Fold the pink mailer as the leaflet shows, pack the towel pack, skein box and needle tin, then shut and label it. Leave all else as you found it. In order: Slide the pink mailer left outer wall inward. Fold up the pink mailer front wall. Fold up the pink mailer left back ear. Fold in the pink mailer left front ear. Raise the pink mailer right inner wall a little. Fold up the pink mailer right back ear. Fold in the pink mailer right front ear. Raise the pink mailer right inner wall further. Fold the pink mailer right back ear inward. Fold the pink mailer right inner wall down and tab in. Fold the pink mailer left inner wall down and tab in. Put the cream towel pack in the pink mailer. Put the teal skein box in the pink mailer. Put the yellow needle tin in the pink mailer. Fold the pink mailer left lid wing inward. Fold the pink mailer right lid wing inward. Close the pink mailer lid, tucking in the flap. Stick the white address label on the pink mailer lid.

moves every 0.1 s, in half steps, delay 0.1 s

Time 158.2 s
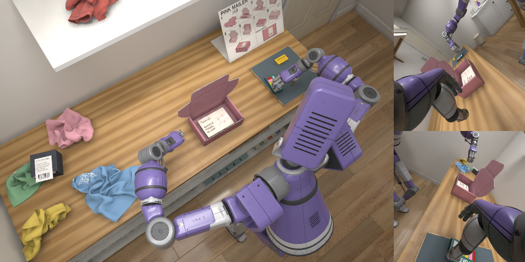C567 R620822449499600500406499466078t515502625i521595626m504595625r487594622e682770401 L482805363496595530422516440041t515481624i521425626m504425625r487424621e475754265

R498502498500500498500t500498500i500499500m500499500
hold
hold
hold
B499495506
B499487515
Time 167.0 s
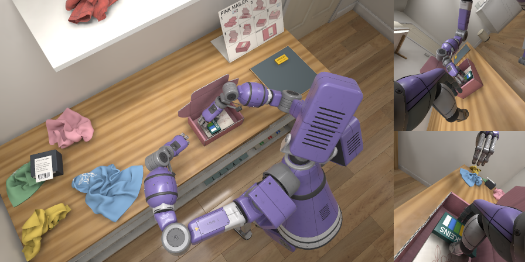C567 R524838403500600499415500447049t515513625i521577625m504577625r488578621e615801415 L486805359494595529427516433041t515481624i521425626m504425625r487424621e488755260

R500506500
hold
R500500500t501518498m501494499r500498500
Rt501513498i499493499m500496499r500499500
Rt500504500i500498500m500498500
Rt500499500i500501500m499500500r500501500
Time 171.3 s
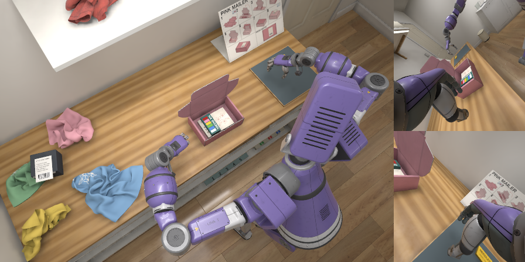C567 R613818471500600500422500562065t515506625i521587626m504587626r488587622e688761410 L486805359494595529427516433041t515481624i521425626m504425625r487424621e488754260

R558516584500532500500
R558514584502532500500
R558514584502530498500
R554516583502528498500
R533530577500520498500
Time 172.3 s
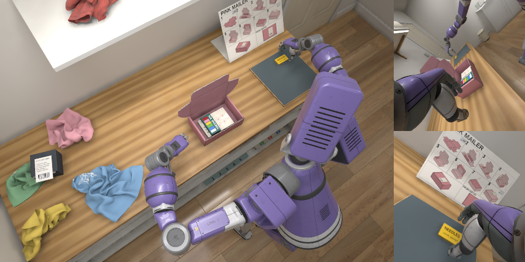C567 R630832509500600499447501585065t515506625i521587626m504587626r488587622e666781420 L486805359494595529427516433041t515481624i521425626m504425625r487424621e488754260

hold
R498500500
R498504502
R498518500502498500500
R498534500502496500500
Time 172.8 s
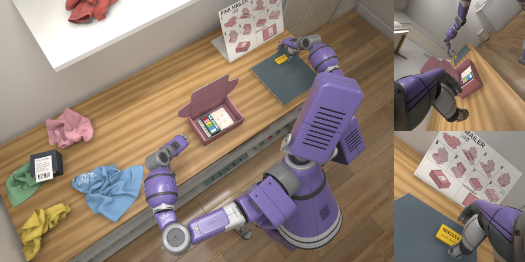C567 R630833510500600500447500585065t515506625i521587626m504587626r488587622e666781420 L486805359494595529427516433041t515481624i521425626m504425625r487424621e488754260

R500548498
R498550500
R500534500
hold
hold
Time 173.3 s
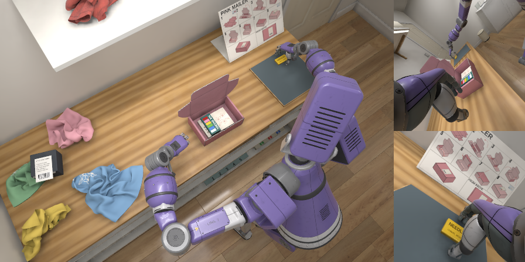C567 R630843510500600500445500584065t515506625i521587626m504587626r488587622e663785420 L486805359494595529427516433041t515481624i521425626m504425625r487424621e488754260

R500500500t500502500i500498500m500497500r500497500
Rt500508500i500492500m500492500r500492500
Rt500511500i500489500m500488500r500488500
Rt500511500i500489500m500488500r500488500
Rt500510500i500489500m500489500r500489500
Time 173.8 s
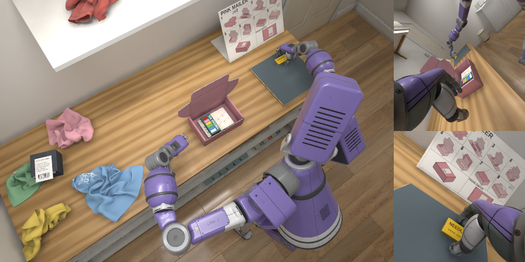C567 R630843510500600500445500584045t515516625i521576626m504575626r488576622e663785420 L486805359494595529427516433041t515481624i521425626m504425625r487424621e488754260

Rt500509500i500494500m500494500r500495500
Rt500503500i500495500m500499500r500497500
Rt500504499i500497499m500498499r500495500
Rt501511497i500494498m500496498
Rt501517496i500491498m500494498r500497499
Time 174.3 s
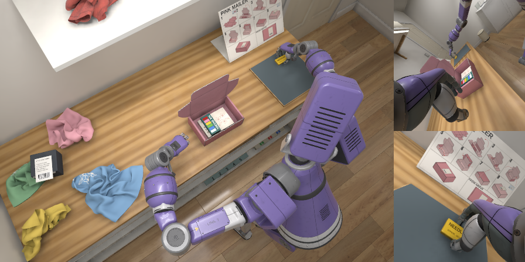C567 R630843510500600500445500584036t516519625i521571625m504571625r487569622e663785420 L486805359494595529427516433041t515481624i521425626m504425625r487424621e488754260

Rr500497499
Rt500518496i500490498m500494499
Rr500498499
hold
hold
R500478500e512484501
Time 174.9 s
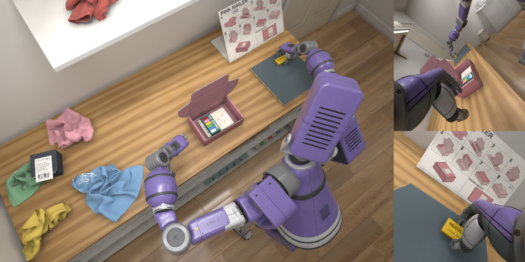C567 R630843510500600500445500584035t516520624i521570625m504570625r487569621e663785420 L486805359494595529427516433041t515481624i521425626m504425625r487424621e488754260

R501452496
R503424484
R503414468
R507414446
R503430427500496502500t499517496
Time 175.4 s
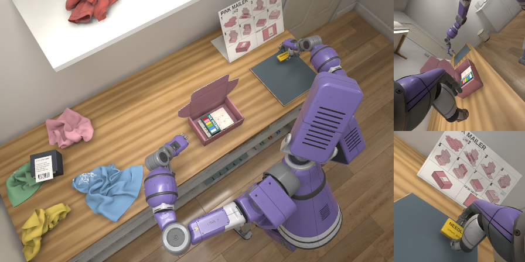C567 R630828505500600501445499584035t516520624i521570625m504570625r487569621e676776417 L486805359494595529427516433041t515481624i521425626m504425625r487424621e488754260

R482460424500478502500
R456482429498458500500
R443498434498446500500
R441500434498442500500
R443498434498444502500
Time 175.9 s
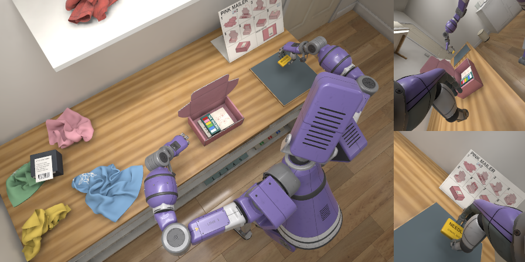C567 R622820487501600501424500565035t516520624i521570625m504570625r487570621e684769412 L486805359494595529427516433041t515481624i521425626m504425625r487424621e488754260

R443496434500444502500
R442498436500444502500
R440500436498446500500
R431500430498454500500e479520512
R424500426500462500500
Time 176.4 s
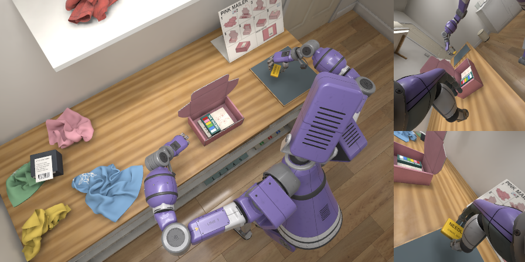C567 R607820471500600501403500522035t516520624i521570625m504570626r487570621e681773414 L486805359494595529427516433041t515481624i521425626m504425625r487424621e488755260

R420498423500468500500
R418498423498470502500
R420498423498470502500
R420500423500470500500
R418498423500468500500t498517496i499490498m501494498r501498500
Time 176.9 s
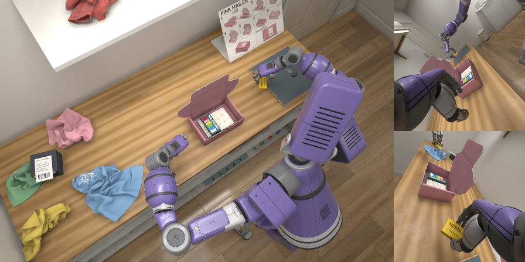C567 R587820451500600500400500494035t516520624i521570625m504570626r487570621e672781417 L486805359494595529427516433041t515481624i521425626m504425625r487424621e488755260

R418500423498468500500
R418498423498468500500
R420498423500470500500
R420498423500470502500
R420500423500470502500
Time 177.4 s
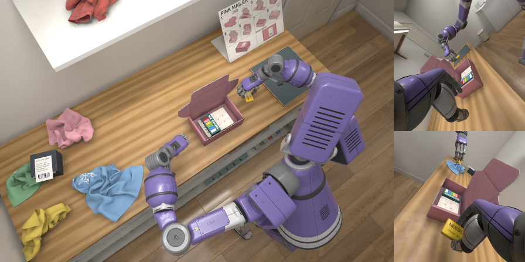C567 R566819432500600500406500467035t514520624i521570625m504570625r488570622e654790421 L486805359494595529427516433041t515481624i521425626m504425625r487424621e488755260

R418500423500470500500t501517497i500491498e414516508
R420500427500472500500
R418512443500482502500
R424524465
R450518483500498500500
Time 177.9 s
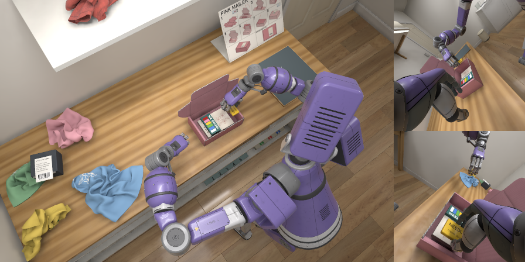C567 R545821414500600500415500447035t515520624i521570625m504570625r488570622e632794421 L486805359494595529427516433041t515481624i521425626m504425625r487424621e488754260

R482506496
hold
hold
R500496502
R499498504498502502500
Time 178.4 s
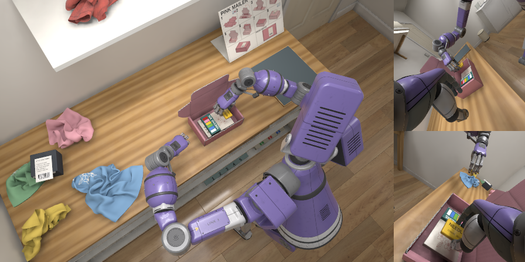C567 R541822413500600500416500446035t515520624i521570625m504570625r488570622e630794421 L486805359494595529427516433041t515481624i521425626m504425625r487424621e488754260

R499522504t501518496m500495498r500497499
R500552502
R500570500
R500568500
R500556498
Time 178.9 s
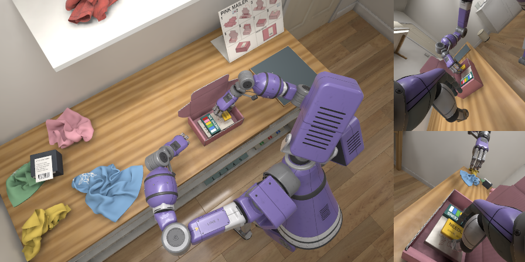C567 R541832414499600499415499447035t515520624i521570625m504570625r488570621e631799418 L486805359494595529427516433041t515481624i521425626m504425625r487424621e488754260

R500538498
R500518500
R500506500
hold
hold
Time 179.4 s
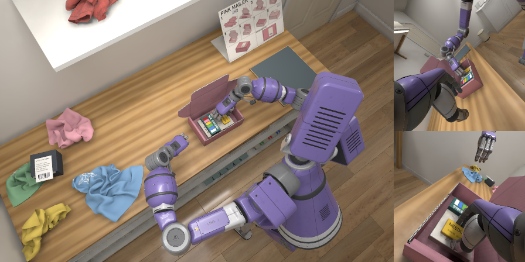C567 R541839414499600499415499447035t515520624i521570625m504570625r488569621e632801417 L486805359494595529427516433041t515481624i521425626m504425625r487424621e488754260

R500500500500500498500t501509499i500495499m500497500r500499500
Rt500499500i500499500m500499500r500499500
Ri500501500m500501500r500501500
Rt500499500i500502500m500502500r500502500
Rt500499500i500503500m500503500r500503500
Rt500498500i500503500m500503500r500504500
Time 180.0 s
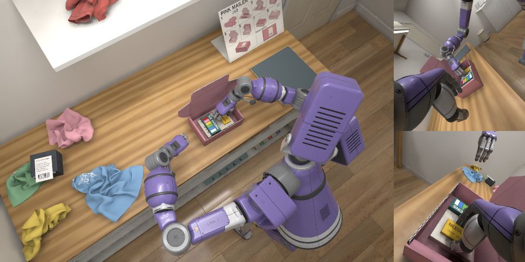C567 R541839414500600499415500447040t515517624i521572626m504572625r488571622e631801417 L486805359494595529427516433041t515481624i521425626m504425625r487424621e488754260

Rt500494500i500508500m500508500r500509500
Rt500496500
Rr500506500
Rm500502500
hold
hold
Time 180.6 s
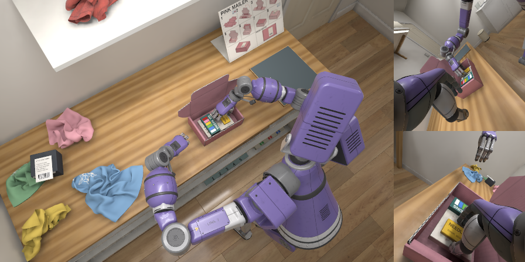C567 R541839414500600499415500447051t515513624i521580626m504580626r488581622e631801417 L486805359494595529427516433041t515481624i521425626m504425625r487424621e488754260

Rt500501500
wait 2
R500480500
R500456500
R500428500
R507414497500500500500
R537418508
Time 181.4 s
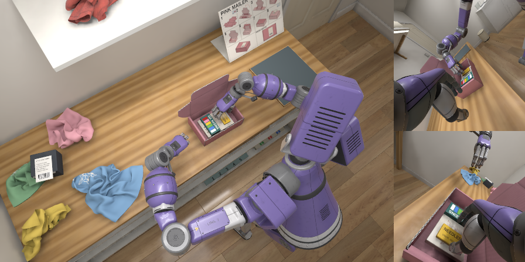C567 R541827414500600500415500447051t515514624i521580626m504580626r488581622e631796420 L486805359494595529427516433041t515481624i521425626m504425625r487424621e488754260

R569428521
R588440529
R586442529
R555464518
hold
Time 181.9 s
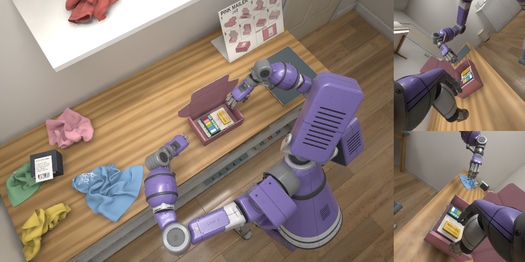C567 R558812419499600500415499447051t515514624i521580626m504580626r488581622e644790423 L486805359494595529427516434041t515481624i521425626m504425625r487424621e488754260

hold
hold
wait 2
Lt500501500i499498500m500501500
R500500500 Lt499507501i498490501m500510495r500506498
Lt500518502i497480501m501523480r501522487
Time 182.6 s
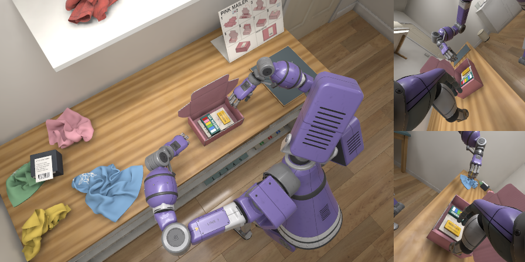C567 R559811419500600500415500447051t515514624i521580626m504580626r488581622e646789423 L486805359494595529427516433042t515482624i521424626m504425625r487424621e488754260

Lt500524500i495474498m502529461r502533467
Lt501523497i496480497m502520456r503529453
Li497488497m501508471r502512461
Lt500508498r501502478
Lm500500496r500500492
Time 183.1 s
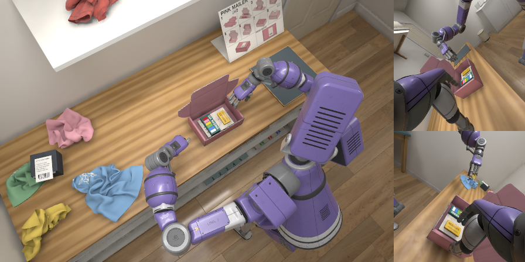C567 R559811419500600500415500447051t515514624i521580626m504580626r488581622e646789423 L486805359494595529427516433070t515510623i516394624m506456577r490460571e488754260

Lr500500497
hold
Rt500499500i500502500 Lr500500499
Rt500494501i499508501m500489495r500494498
Rt500485501i497517501m501473480r500477489
Rt500478499i495521498m502467462r502461465
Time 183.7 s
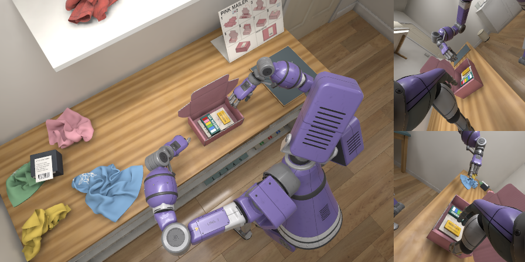C567 R560811419500600500415500447054t515510625i521585626m504574623r488577620e646789423 L486805359494595529427516433073t515513623i515394624m506456574r490460566e488754260

Rt500481498i495517497m502477458r502467451
Rm501490470r502484458
Rt500495499r501499481
Rm500499495r501500494
Rr500500497
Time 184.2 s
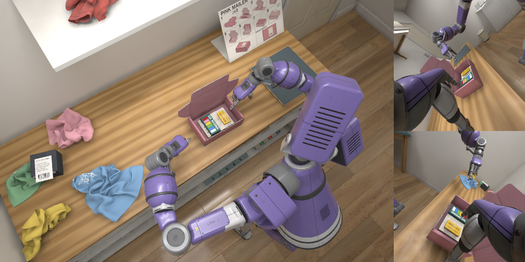C567 R560811419500600500415500447072t515488623i515606624m506544576r490541569e646789423 L486805359494595529427516433073t515513623i515394624m506456574r490460566e488754260

R510490510503496507500t500506501i500495501e518490502 L506490511500502500500t500490502i500506502
R527470528507492516500 L518472530500508500500i500511502
R540452543509488524500t500511501i500491501 L529456545502512500500t500486501i500511501
R544448550511486527500t500511501i500492501 L532450550502514498500t500488500i500512500
R544450550511484527500t500510501i500489501 L522462540500510498500t500490500i500511500
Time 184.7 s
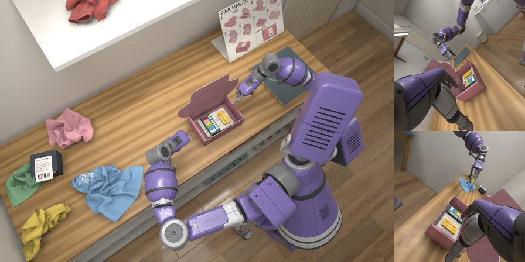C567 R565804426487599504419492442060t515496624i515598625m506543575r490540566e655785423 L490799365496595530423516438054t515500625i515406625m506456574r490460566e485752267

R543450548511484527500t500505499i500488500 L510480521t500499500i500503500
R533458538508488522500t500503498i500496500 Lt500493500i500508500m500501499r500500499
R517480518t500505499i500497500 Lt500497500i500503500m500501500r500500501
R505494505t500504500i500498500 Lt500495500i500505500r500500499
Rt500501500i500499500 L500502500t500501500i500499500m500500501r500500501
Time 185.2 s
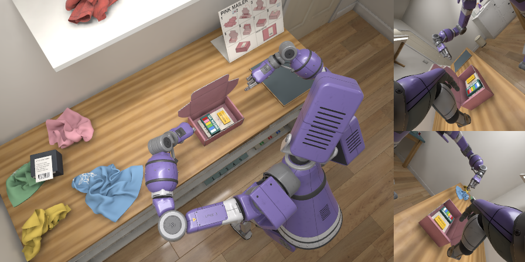C567 R572795434470595508427483434044t515507624i515587626m506543575r490540566e662782421 L493795369497595530421517440039t515491625i515417626m506457574r490460566e484751270

Rt500505500i500494500m500500499r500500499 Lt500500499
Rt500501500i500499500r500500501 B499503497
R500502500502500500500t500508500i500492500m500500498r500500499 B498509487
Rt500499500i500501500m500500501r500500501 B495518474
R497498497i500502500m500500501 Lt500500501 B494525465
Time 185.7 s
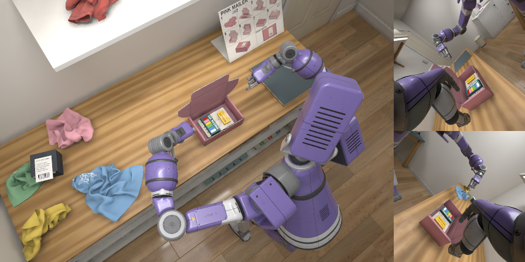C567 R574795434470595509426483435035t515512625i515581626m506543573r490540565e664782417 L493795370498595530420517442039t515490624i515416626m506457574r490460566e481751272

B493527463
B494524466
B496517476
R502502502
hold
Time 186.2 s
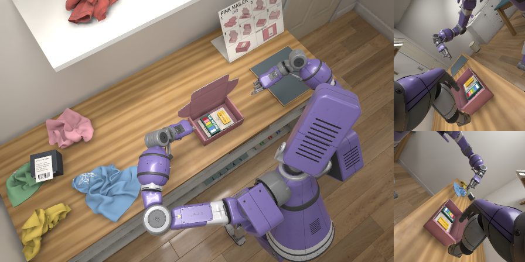C567 R579795427472595513419483444040t515509624i515584626m506543574r490540566e667782402 L492795372501595531414517451039t515491625i515416626m506457574r490460566e471751276

hold
hold
hold
hold
hold
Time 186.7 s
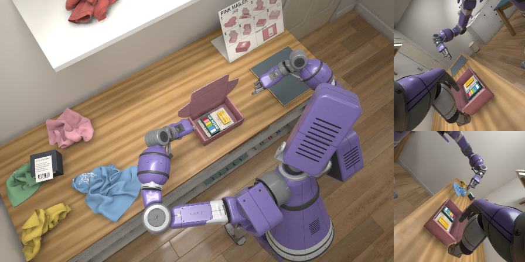C567 R579795427472595513419483444040t515509624i515584626m506543574r490540566e667782403 L492795373501595531414517451039t515490625i515416626m506457574r490460566e472751276

R497498505500496500500t500501500 L499498506500502500500t500501500
R471484529501482496500 L486484536497518505500
R442470553504464493500t500505500i500495500m500500499r500500499 L476470573496536507500t500497500i500505500m500500499r500500499
R416472560502452500500t500502500i500499500m501500500r500500499 L480470600504548501500t500500499i500502500m500499500
R405482551497448512500t500507500i500494500m501500500r501500500 L494482605510550492500t500495500i500507500m500499500
